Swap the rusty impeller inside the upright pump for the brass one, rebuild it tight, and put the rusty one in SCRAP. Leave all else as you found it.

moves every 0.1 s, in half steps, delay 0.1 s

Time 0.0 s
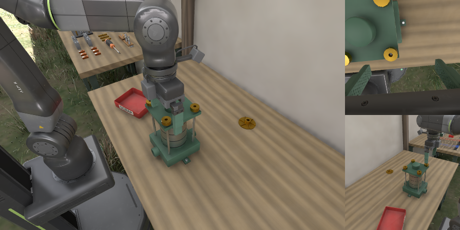C544 R493590340500600500551500414110e404513355

hold
R499496502
R499484502e500484500
R498468499e500466500
R498456499e500456500
R499448502e498456499
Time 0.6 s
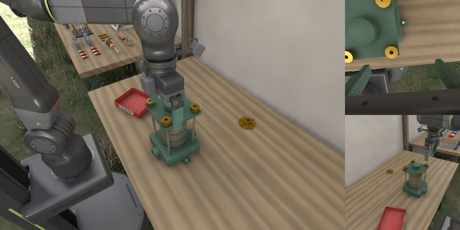C544 R493584340500600500551500414110e404507355

R499448502e498458499
R500454500e500458500
R500458500e500458500
R499458502e500458500
R497458501e500458500
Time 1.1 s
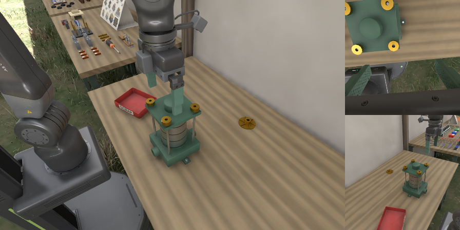C544 R494571340500600500551500414110e404495355

R498458499e500458500
R500462500e500458500
R499470502e503458499
R499484502e502472501
hold
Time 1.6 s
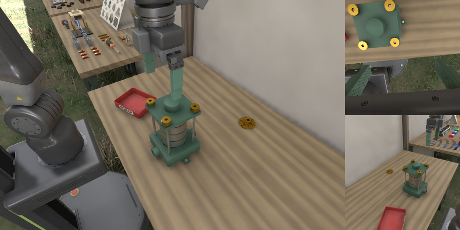C544 R494562340500600500551500414110e404485355

hold
hold
hold
R497516505500546500488
R497534510500592500475
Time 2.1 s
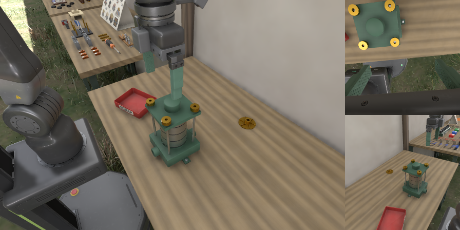C544 R493564340500600500540500408110e404485355

R499542511500610500500
R499540511500614500462
R498540513500616500500
R498542513500614500479
R499544511500614500500
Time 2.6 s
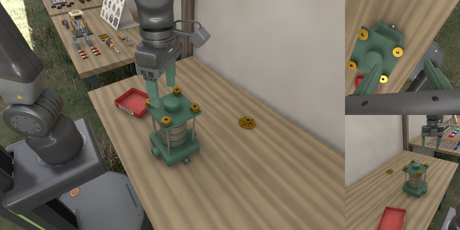C544 R493575343500600500440500420059e407485355

R499542511500614500487
R499542511500614500500
R497542510500614500500
R498542508498616499500
R498542508499616497500
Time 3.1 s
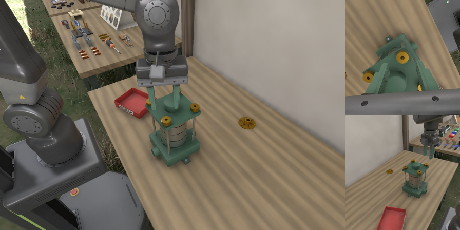C544 R493587346499600500401499514046e412486356

R499542506501614498500
R498542504500614500500
R499542502500610500500
R500536500500600500500
R498522499500562500500
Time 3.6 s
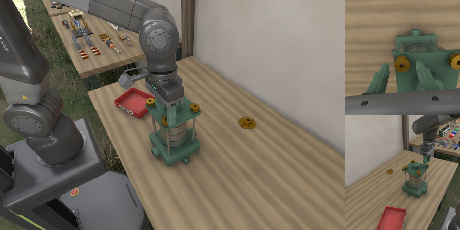C544 R493598347500600500453500588046e417487357

hold
hold
hold
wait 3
R497498501
hold
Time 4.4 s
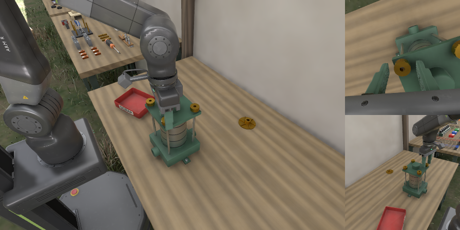C544 R493600346500600500469500595046e419487357

hold
hold
R500504500500502500493
R500508500500502500460
R500506500500500500460
R499502502500500500460
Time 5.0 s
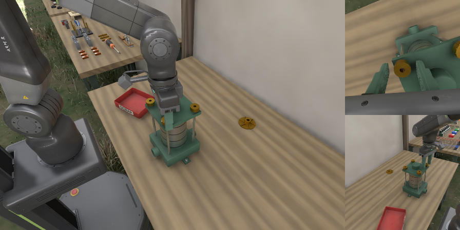C544 R493601346500600500470500595046e419487357

R499500502500500500460
R497500501500500500490
R497500501500500500490
R497500501500500500490
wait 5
R499500502500450500500
R499500502500400500500
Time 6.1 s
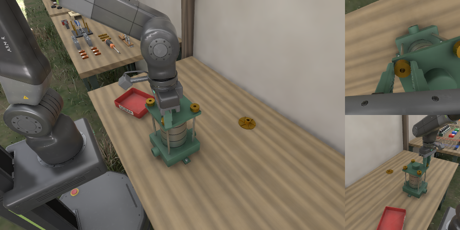C544 R493601346500600500466500594026e419487357

R499500502500380500500
R497500501500380500500
R497500501500380500500
R498500499500380500500
R498500499500380500500
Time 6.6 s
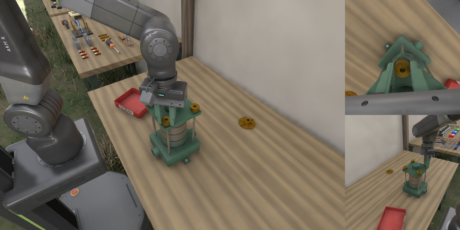C544 R493601346500600500401500512025e419487357

R500500500500380500500
R500500500500378500500
R500500500500378500500
R500500500500380500500
R500500500500380500500
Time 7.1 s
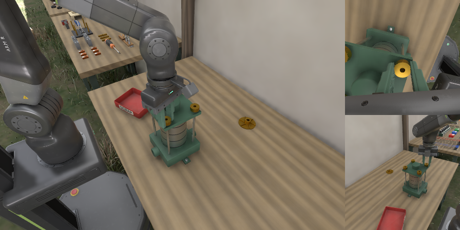C544 R493601346500600500456500410025e419487357

R500500500500380500500
R500500500500380500500
R499500502500380500500
R499500502500380500500
R499500502500380500500
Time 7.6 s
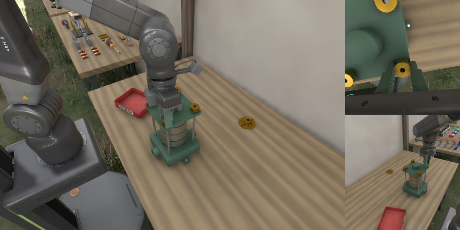C544 R493601346500600500561500421025e419487357

R499500502500380500500
R499500502500380500500
R499500502500378500500
R499500502500378500500
R499500502500380500500
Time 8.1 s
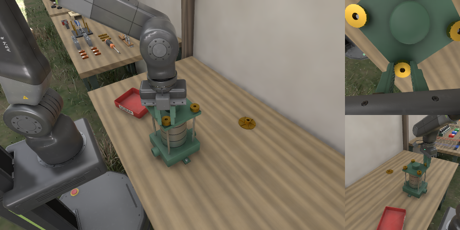C544 R493601346500600500598500521025e419487357

R499500502500380500500
R499500502500380500500
R499500502500380500500
R499500502500388500512
R499500502500430500500
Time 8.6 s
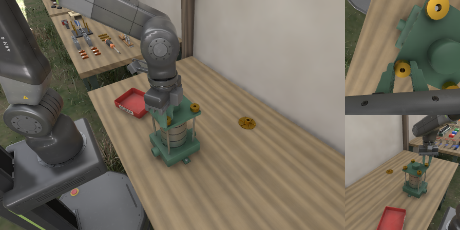C544 R493601346500600500526500597025e419487357

R497500501500474500500
hold
hold
hold
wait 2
R499498502500550500500
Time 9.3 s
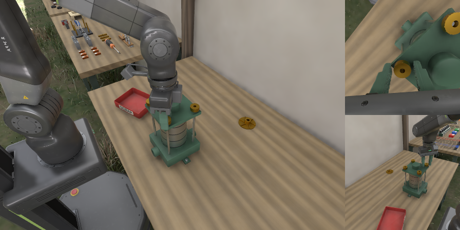C544 R493601346500600500515500599037e419487357

R499498502500600500500
R500498500498618499500
R498500499498620499500
R497500501500620500500
R499500502500620500500
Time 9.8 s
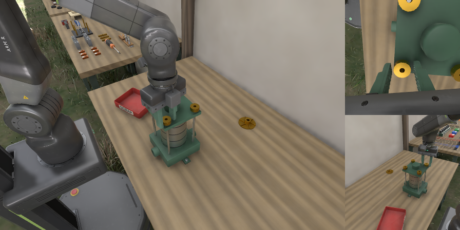C544 R493601346500600500581500558037e419487357

R500498500500620500500
R500498500500620500500
R497500501500620500500
R497500501500620500500
R497500501500620500500
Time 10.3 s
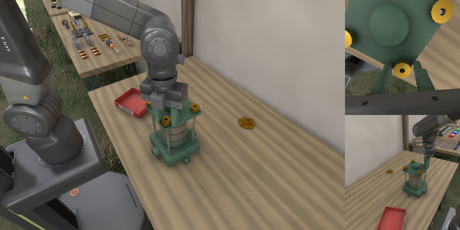C544 R493601346500600500582500443037e419487357

R500498500500620500500
R500498500500620500500
R500500500500620500500
R497500501500620500500
R497500501500620500500
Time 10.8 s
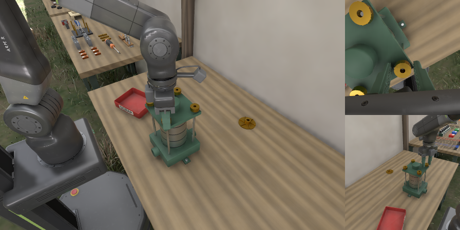C544 R493601346500600500484500401037e419487357

R497498501500620500500
R500500500500620500500
R500500500500620500500
R499500502500620500500
R497498501500622500500
